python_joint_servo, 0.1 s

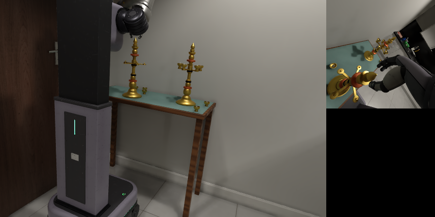R joints 141 0 61 95 125 101 -29, 400 29 1162, 0 1 -100, 19 -98 -1, 42, tips 12 12 104, 21 66 105, 4 67 105, -8 34 51. Torso joints 839. Base. Camera -908 -721 1089, 90 35 -25, 38 -92 10
arm.servo_j([2.466, 0.008, 1.070, 1.653, 2.189, 1.762, -0.514])
arm.gripper.move(0.042)
arm.move_thumb(0.012, 0.012, 0.104)
arm.move_index(0.021, 0.066, 0.105)
arm.move_middle(0.004, 0.067, 0.105)
arm.move_ring(-0.008, 0.034, 0.051)
torso.move(0.839)
base.move(0.000, 0.000, 0.000)

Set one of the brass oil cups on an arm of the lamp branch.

arm.servo_j([2.497, 0.069, 1.117, 1.741, 2.084, 1.713, -0.681])
arm.gripper.move(0.044)
arm.move_thumb(0.012, 0.011, 0.104)
arm.move_index(0.021, 0.067, 0.105)
arm.move_middle(0.004, 0.068, 0.105)
arm.move_ring(-0.008, 0.033, 0.055)
